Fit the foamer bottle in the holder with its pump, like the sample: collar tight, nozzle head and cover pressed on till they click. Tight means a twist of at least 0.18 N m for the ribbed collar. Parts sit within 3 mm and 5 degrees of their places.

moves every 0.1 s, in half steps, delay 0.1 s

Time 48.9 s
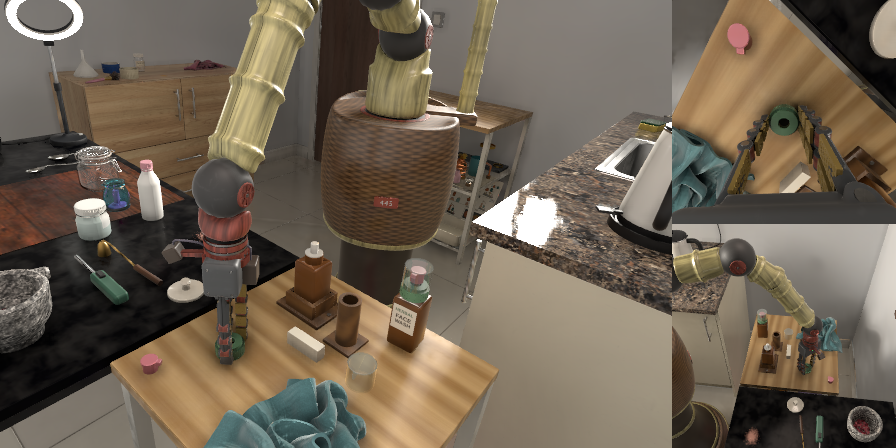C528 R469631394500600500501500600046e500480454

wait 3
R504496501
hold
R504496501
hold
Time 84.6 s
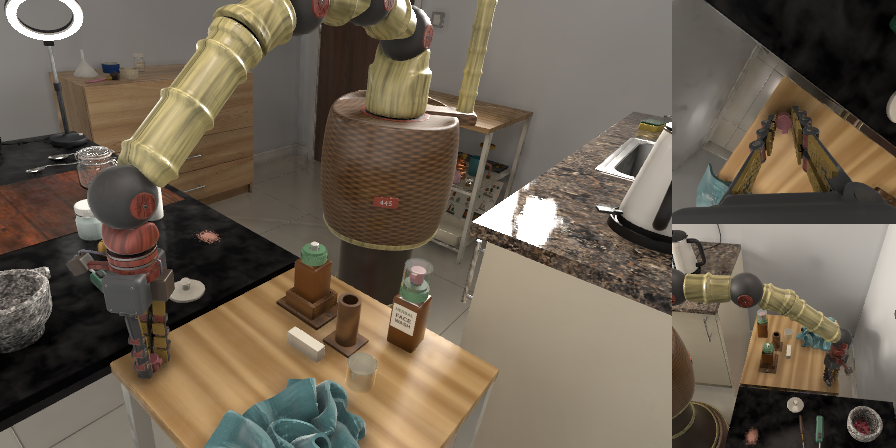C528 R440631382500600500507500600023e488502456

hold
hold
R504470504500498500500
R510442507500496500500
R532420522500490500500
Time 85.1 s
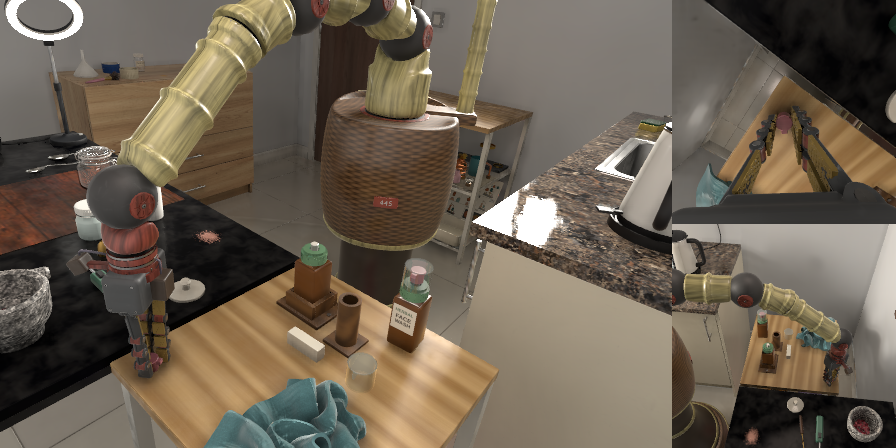C528 R441628383500600500506500600023e489497457

R556420543500484500500
R575426555500480500500
R586436563501478499500
R589442566501478499500
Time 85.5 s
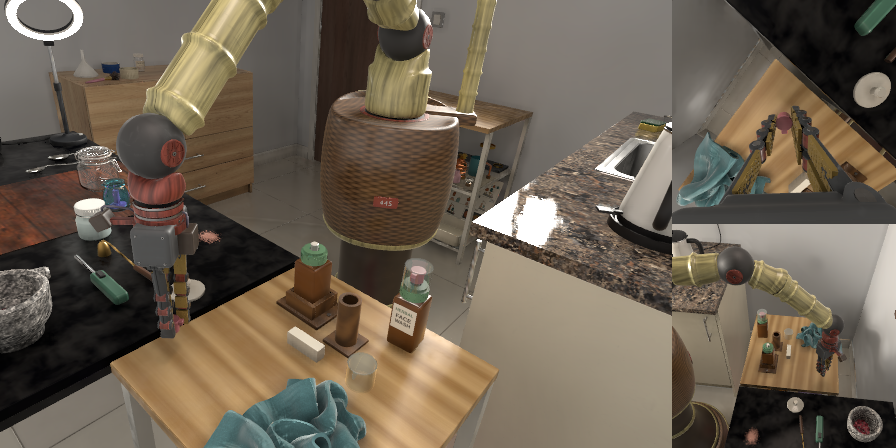C528 R451614390499600499496501600023e495478461

R591444564501478499500
R591444564504478498500
R589442566504478498500
R589442566501478499500
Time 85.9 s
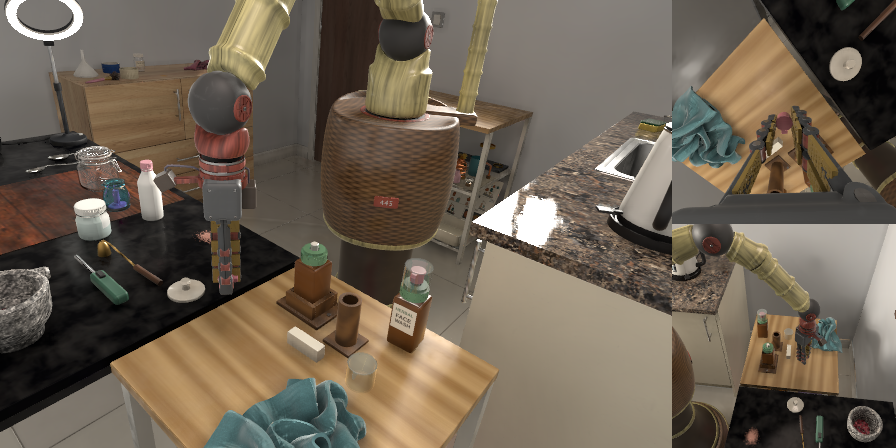C528 R469602404499600499479501598023e506458470

R589444566501478499500
R591448564501476499500
R589454563503476497500
R580472558503478497500
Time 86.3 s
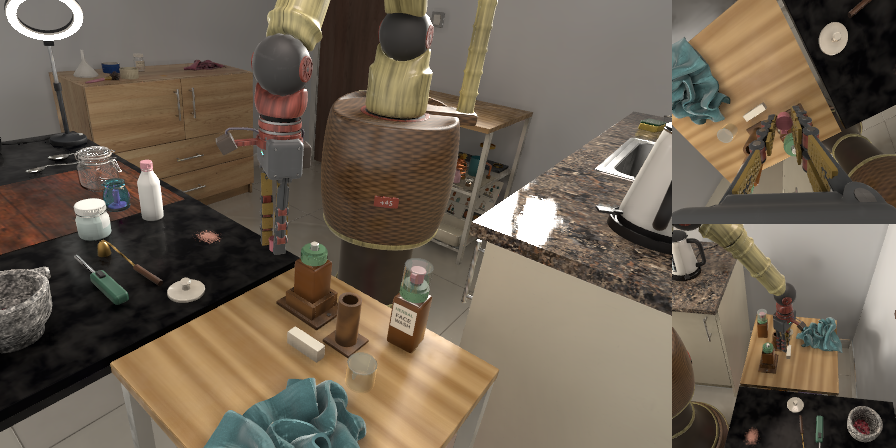C528 R491590419499600499461501592023e520439483

R566494549501480499500
R540520530501486499500
R513534510
R500528503501498499500
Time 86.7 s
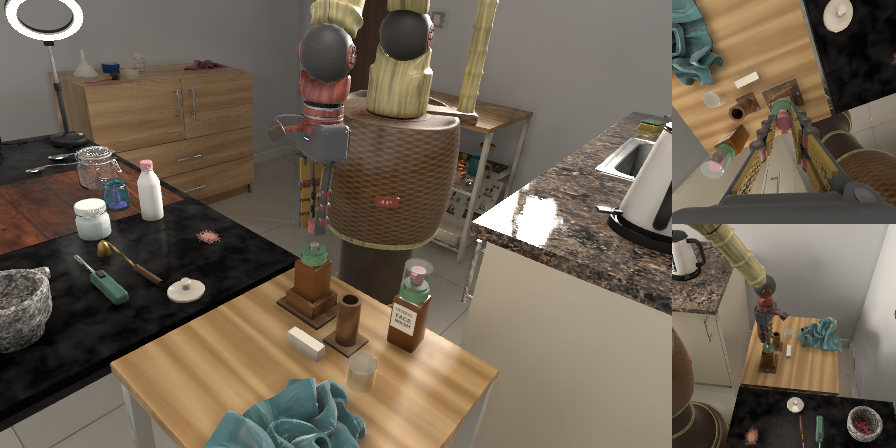C528 R502589427499600499451500587023e525436486

R497508500
hold
hold
hold
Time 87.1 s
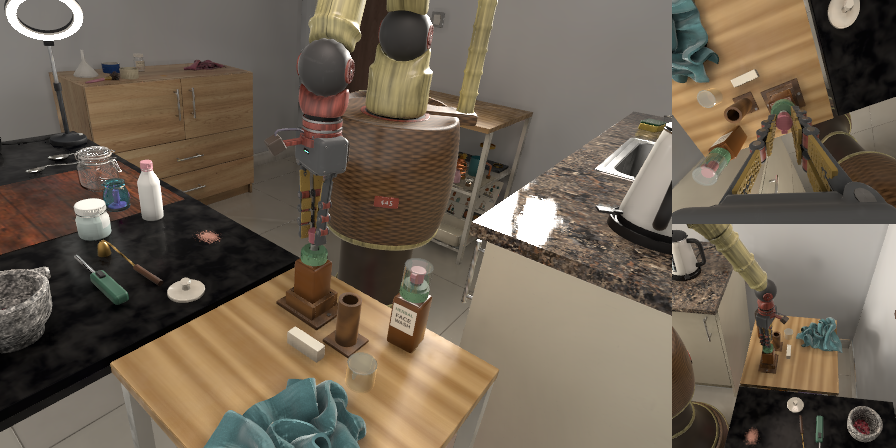C528 R502593427500600500450500587023e524438484

hold
R500498500
R500498500
R499498501
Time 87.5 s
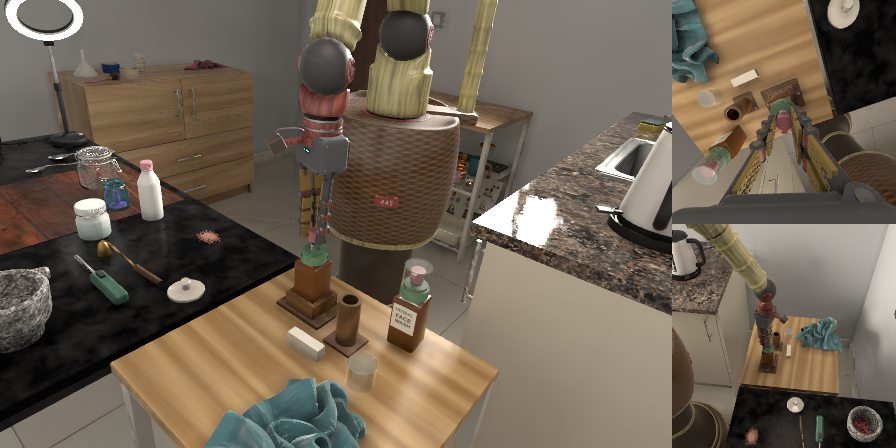C528 R502593427500600500450500587023e524438484

hold
hold
hold
R501500501500496500500
R501502499500492500500
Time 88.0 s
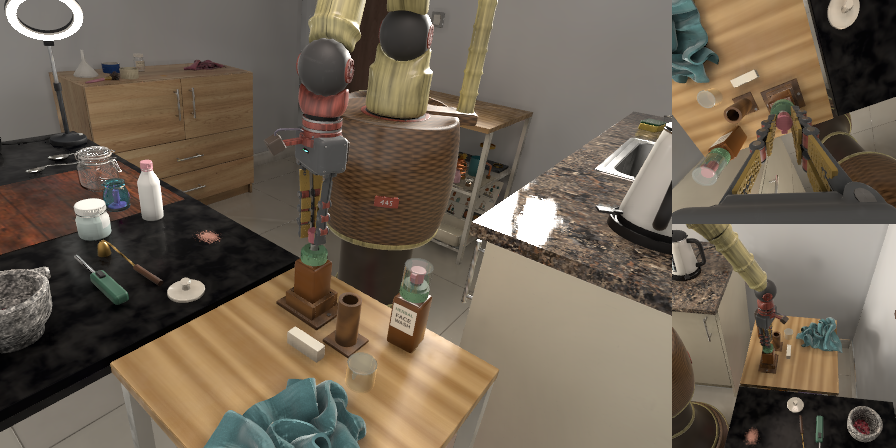C528 R502593427500600500450500587023e524438484

R501504499501480501500
R500504500500468500500
R500504503500464500500
R500506503500466500500
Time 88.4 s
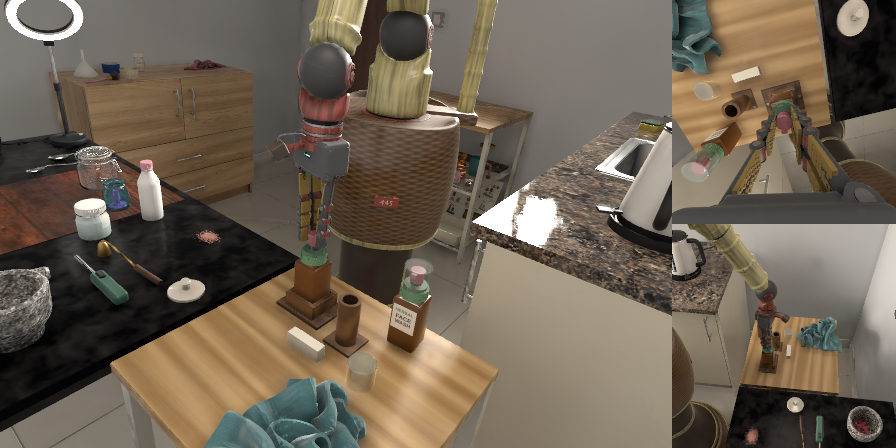C528 R502595427500600501438499578023e524439483

R501510501500478500500
R501514501
R502522504
R502528504
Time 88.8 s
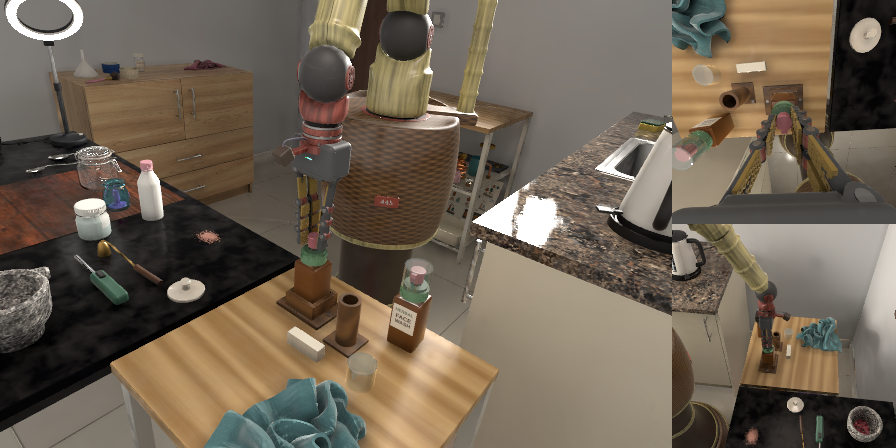C528 R502596427500600501426499567023e523440482

R500528503
R500526503
R502518504
R502506504
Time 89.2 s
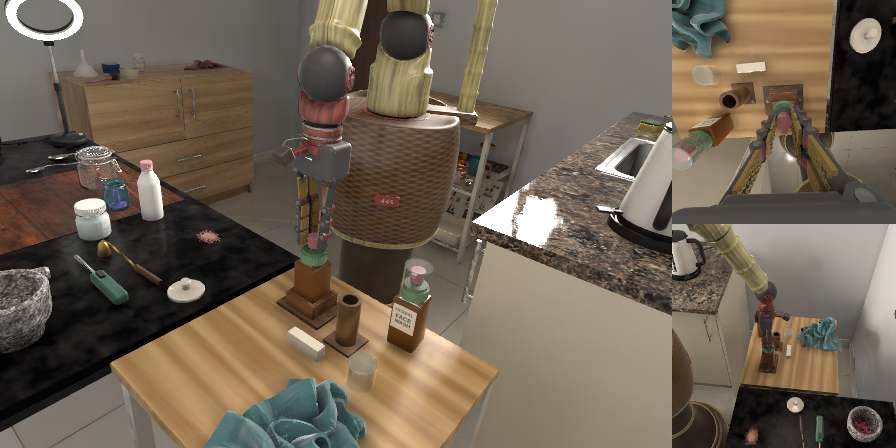C528 R502596427499600500426499567023e523441481

R502496504
R502490504
R502488507
hold
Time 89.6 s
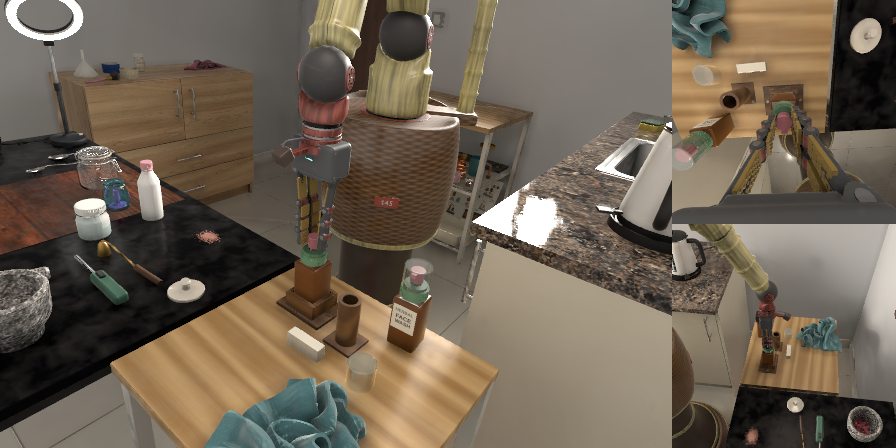C528 R502596426500600501426499567023e523440482

R502492504
hold
hold
hold
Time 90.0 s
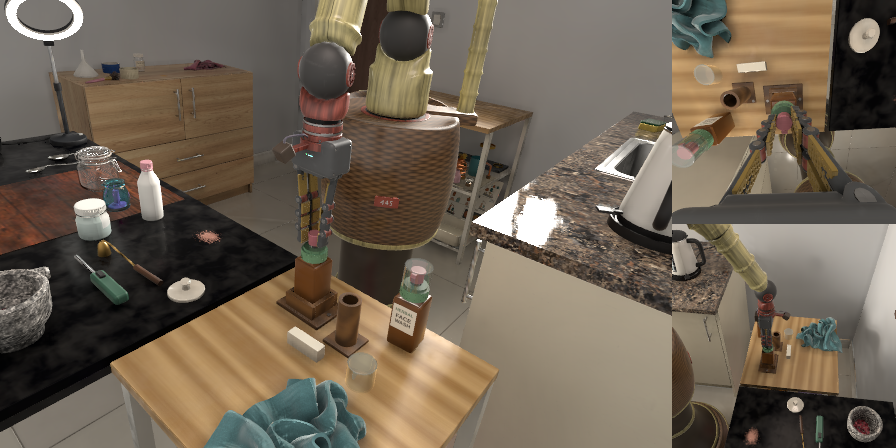C528 R502594427499600500426499567023e524439483

R500502503
R500506503500500500511
hold
hold
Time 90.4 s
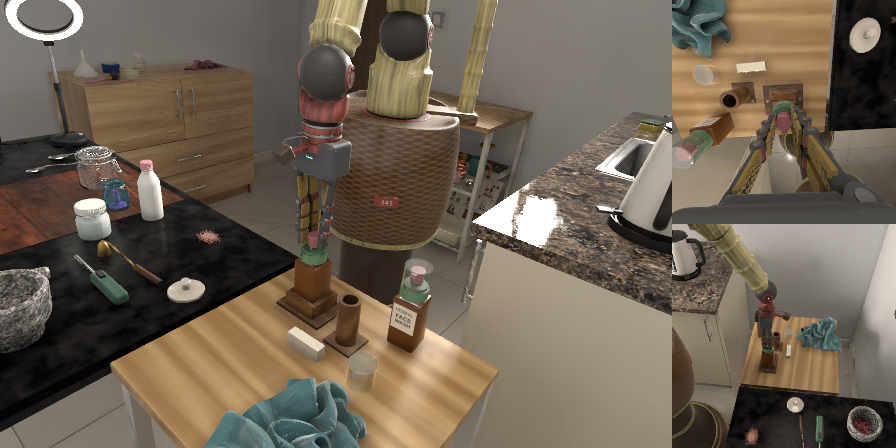C528 R502596427499600501426499567023e523440482

hold
hold
hold
R501494501500500500511
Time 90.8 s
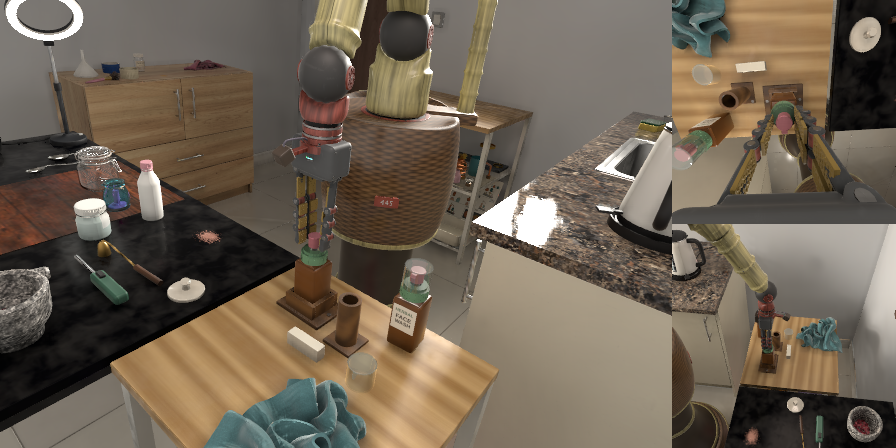C528 R502596427500600501426499567034e523440482

R501470501
R503446497499504501500
R514438480494520506500
R527450463490534510527
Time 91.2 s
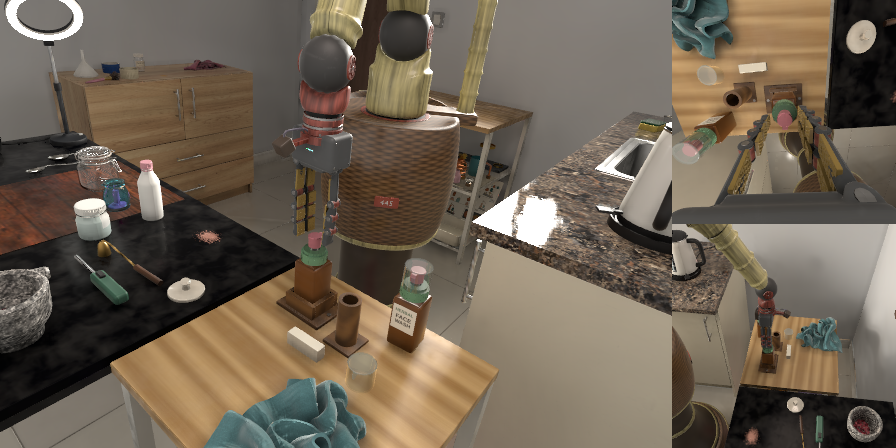C528 R502590426499600500427499568045e525437485

R540476444490540510500
R544498434492542511500
R545510430492544514500
R546510428492542517500
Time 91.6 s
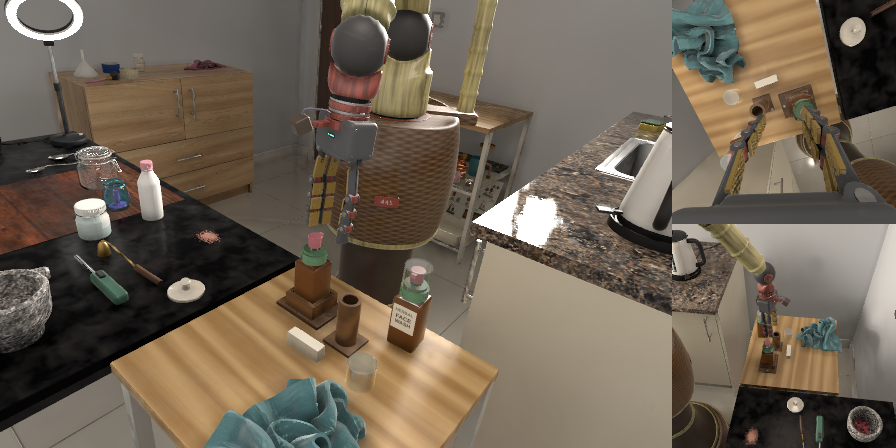C528 R510585413489599495452499588068e535437482

R549510425489538523500
R551510424489534529500e559546438
R549512425489528534500e568556435
R546516425490522540500e571568432
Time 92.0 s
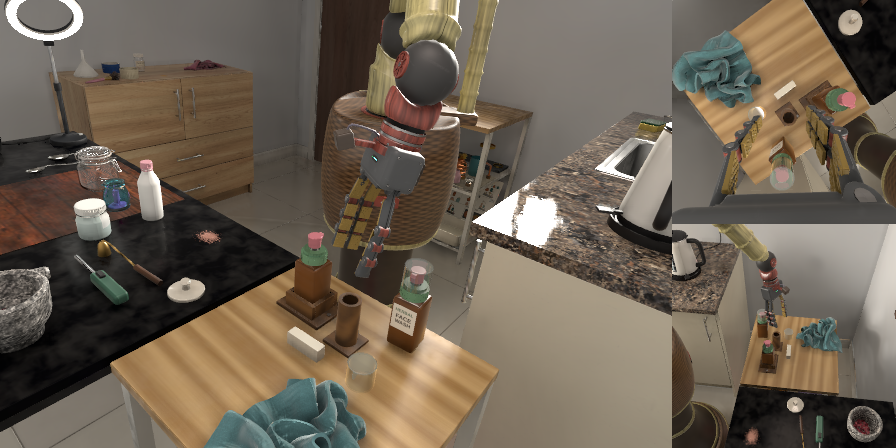C528 R520587399472596494475498597072e544443473

R541536437491520541500
R533552446492522540500
R519580466495524537500
R508596480496526533500
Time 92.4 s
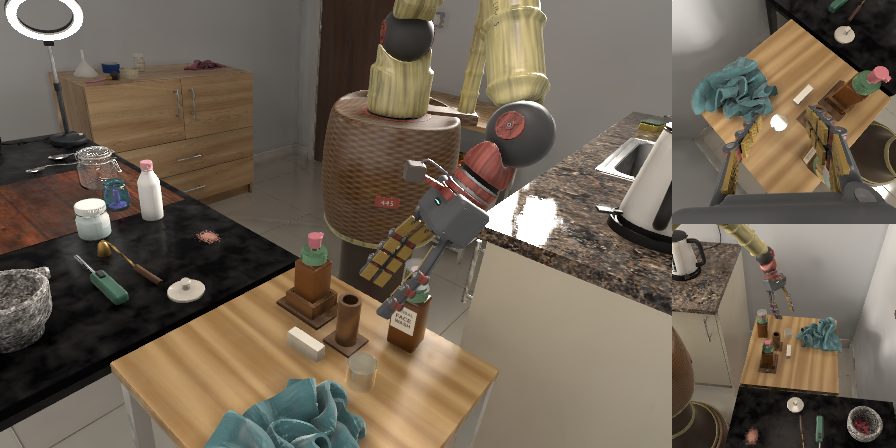C528 R530597383442581497494499600072e562467455

R501586496498520523500
R499560501499512513500
R497526506499506504500
R496506507499502501500
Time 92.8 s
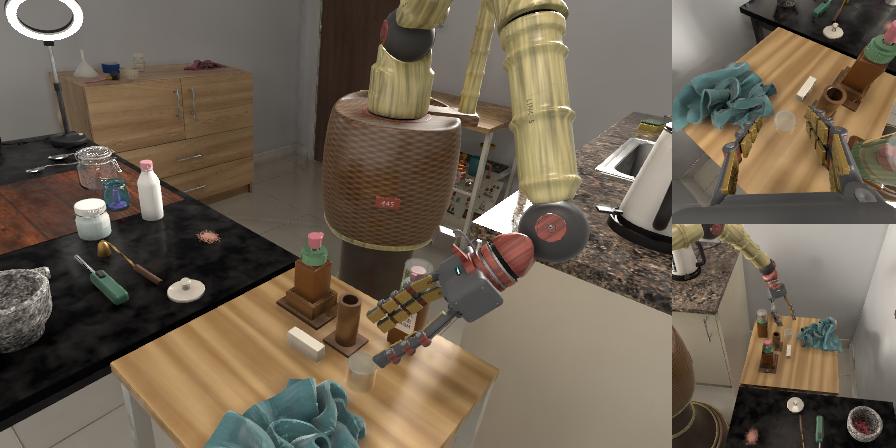C528 R531612380431572505507500600072e566484448

hold
hold
hold
hold
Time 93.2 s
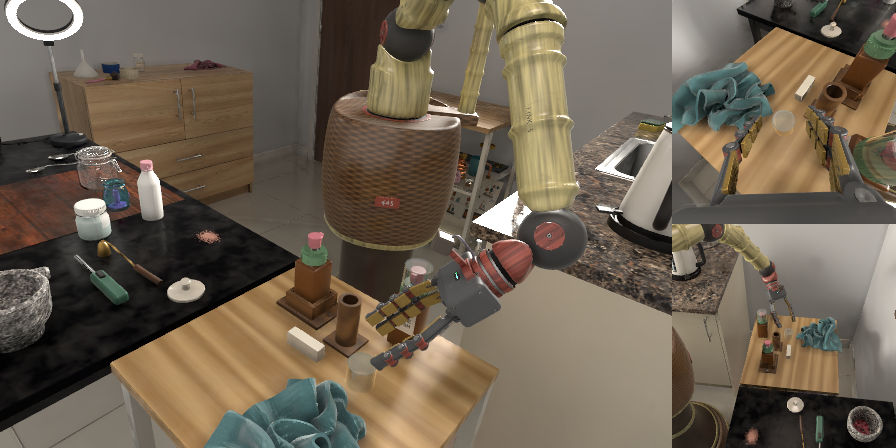C528 R531613381430572505508500600072e566486447

hold
R497496503
hold
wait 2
R492518503
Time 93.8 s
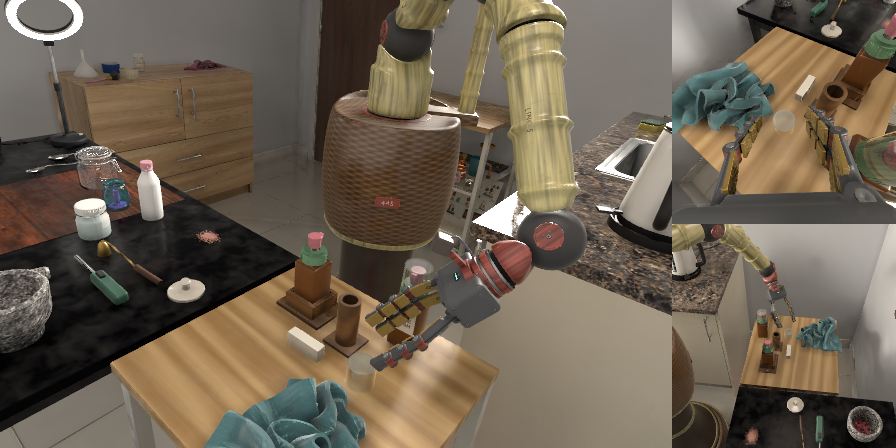C528 R530613381430572505508500600072e566486447

R483540503
R476552505
R479550502499500499487
R482540505
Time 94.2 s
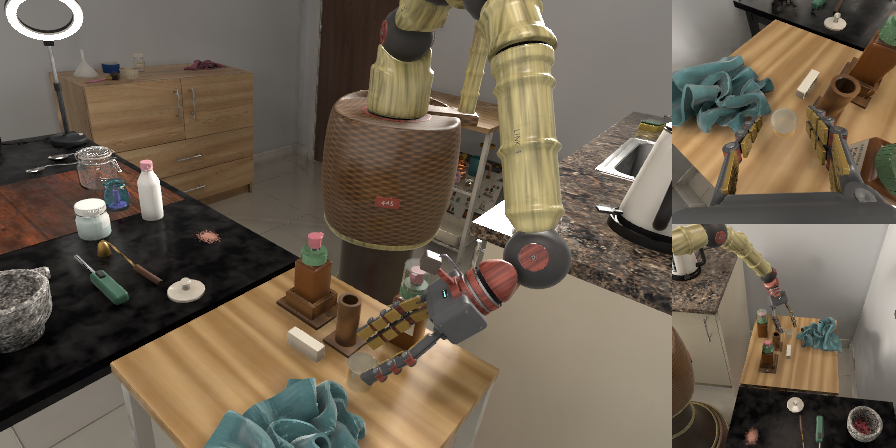C528 R527624381431572506508500600072e564493445

R487528505
R494512503
hold
hold
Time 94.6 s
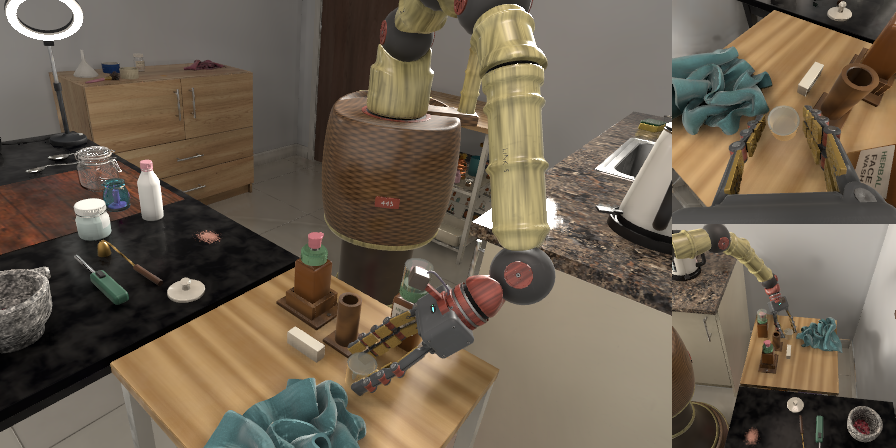C528 R525628381431572505508500600059e563497444

R499498504501500499485
R497498503
R499496501500500500500
hold
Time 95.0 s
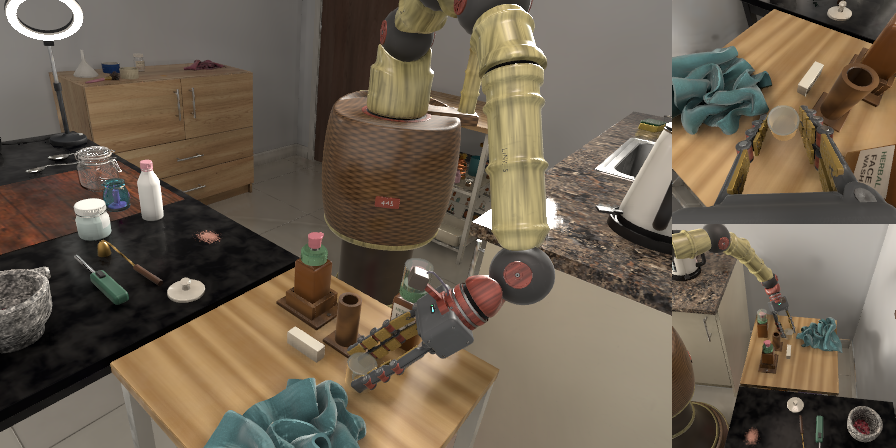C528 R525628381431572506508500600046e563497444

hold
R497496503500500500497
hold
hold
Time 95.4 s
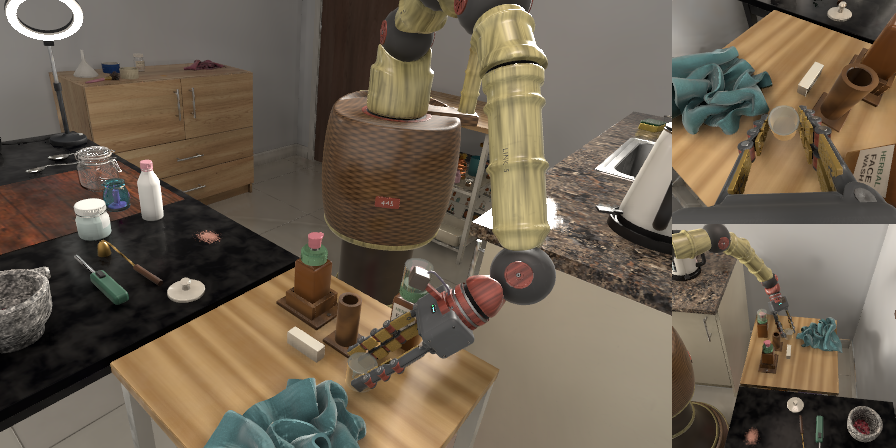C528 R525628381431572506508500600045e563497444

hold
hold
hold
R500496503
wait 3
R497472503
R497444503500498500500
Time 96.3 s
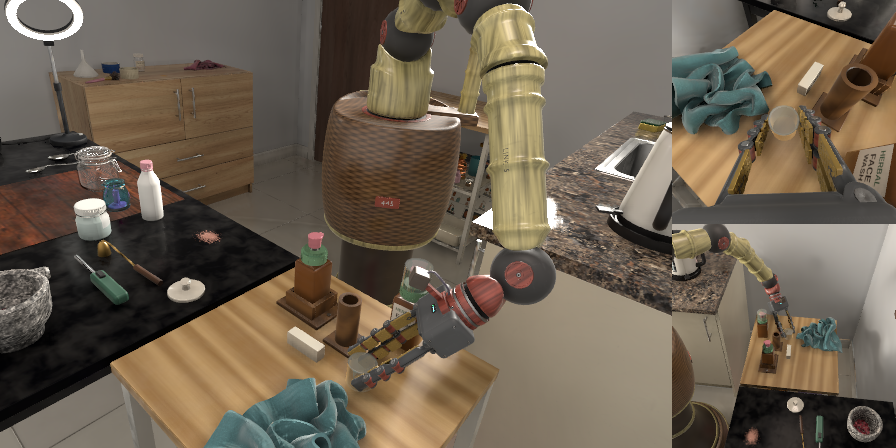C528 R525626382431572506508499600045e563495444

R496412507499494499500
R492394517500490500500
R486386529500488500500
R478392543500486500500
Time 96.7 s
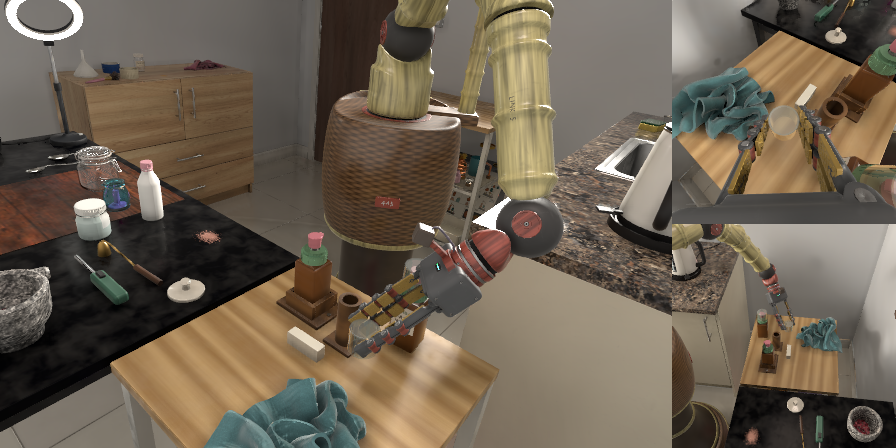C528 R524606385431572500501500600045e562475452

R470404560500482500500
R463414573501480501500
R457430586501480501500
R454442594501480501500
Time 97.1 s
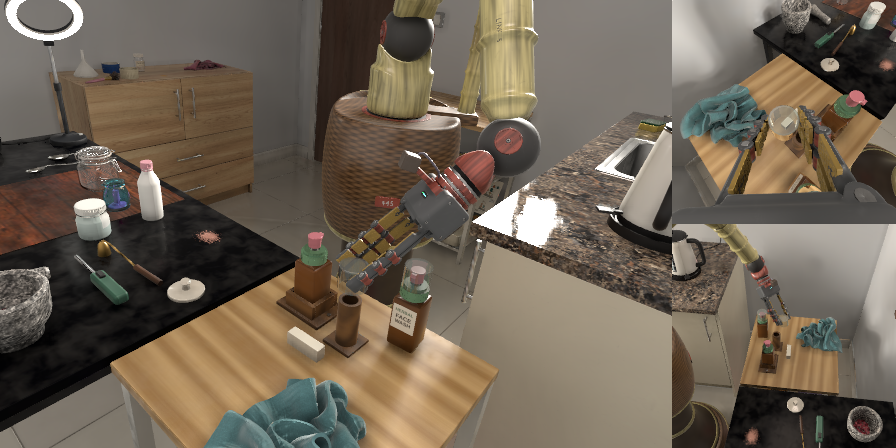C528 R518589397431572491488501599045e559457464

R453454599501478501500
R453460599500478500500
R453470601501478499500
R455484593503480500500
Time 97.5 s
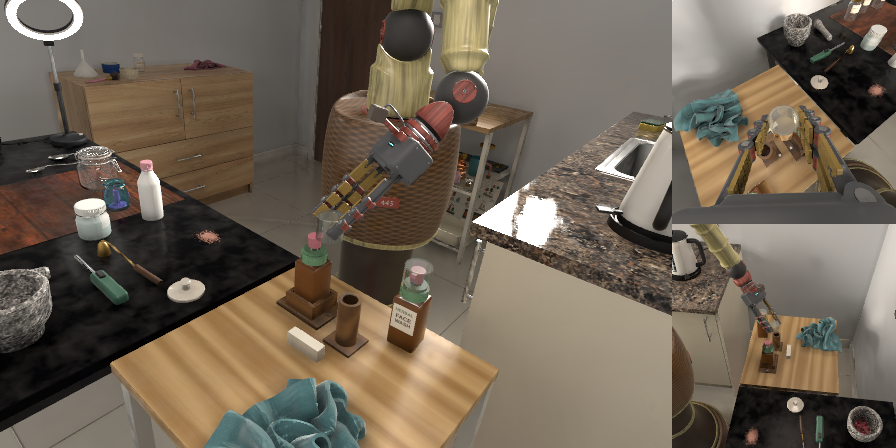C528 R507580420435572477468501595045e550438487

R472522561501486501500
R489558523501492501500
R499564501
R500546500
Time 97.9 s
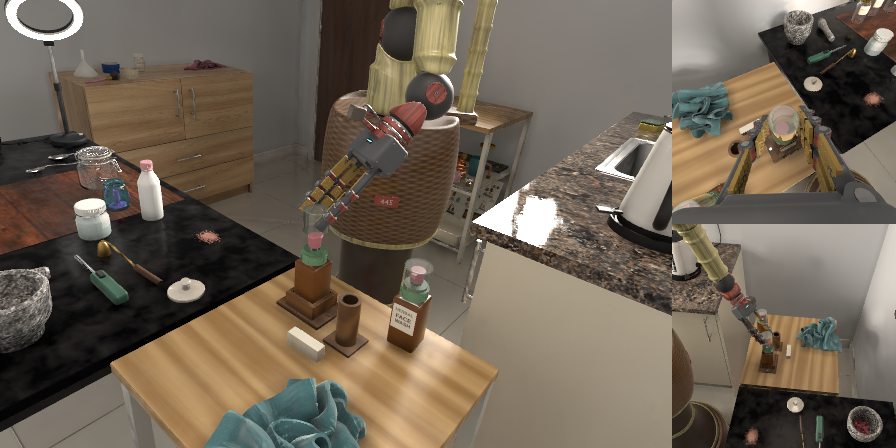C528 R503587428436572473461500592045e548440490

R500520503
R499502507
hold
hold
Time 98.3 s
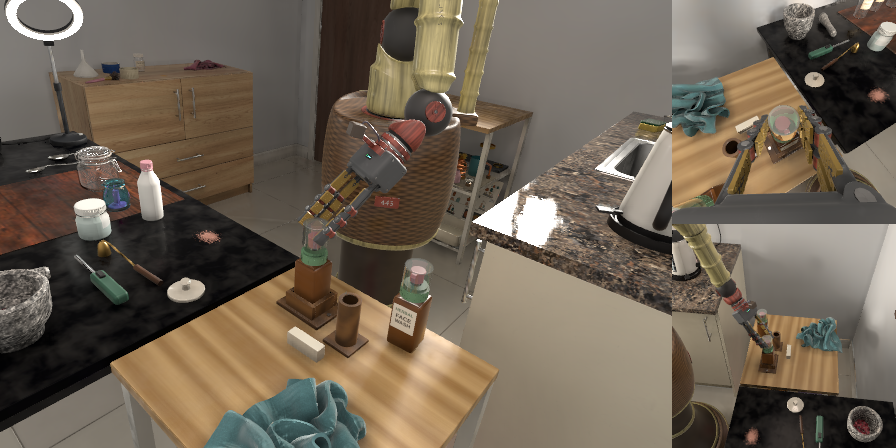C528 R503592428436572473462500592046e548445486

hold
hold
R500498500
R499498501
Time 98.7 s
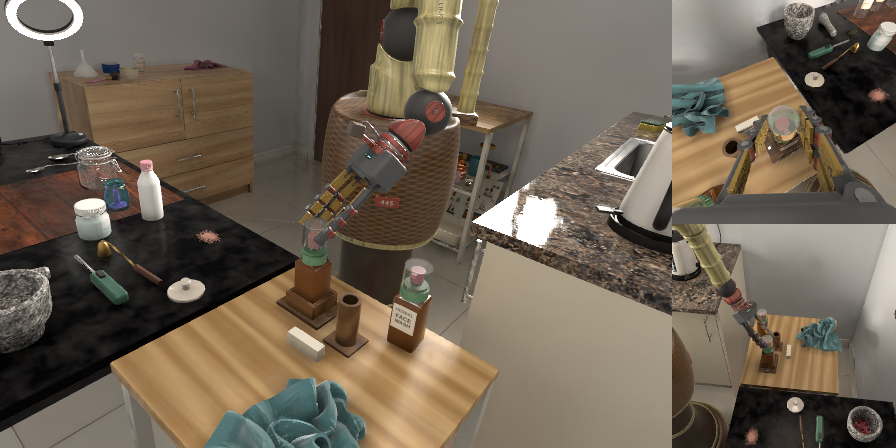C528 R503592428436572473462500592046e548445486

R497498500
hold
hold
hold
R499502501500486500500
